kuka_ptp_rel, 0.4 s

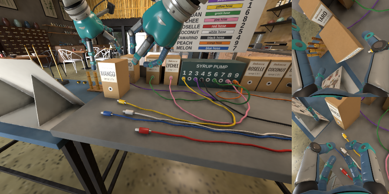R joints 99 53 -91 125 -132 51 53, 469 -46 209, 59 44 -68, -24 -71 -66, 33, tips 0 -23 123, 23 0 123, 0 23 123, -23 0 123. L joints 107 41 -103 84 -98 40 -38, 636 76 217, 59 -26 -76, -40 -92 0, 112, tips 0 63 123, 96 0 109, 0 -63 123, -96 0 109. Torso joints 442. Base. Head -9 28. Camera 167 -14 243, 88 -14 -46, -15 -99 0

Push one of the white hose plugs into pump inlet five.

R: PTP_REL {A1 -2.75, A2 -0.96, A3 -7.00, A4 -4.53, A5 -3.12, A6 -13.15, A7 -15.33}
R: GRIP(32.9)
L: PTP_REL {A1 -0.08, A2 -0.02, A3 -0.06, A4 0.05, A5 -0.16, A6 -0.08, A7 0.16}
L: GRIP(112.2)
SET_torso({t1 1.4})
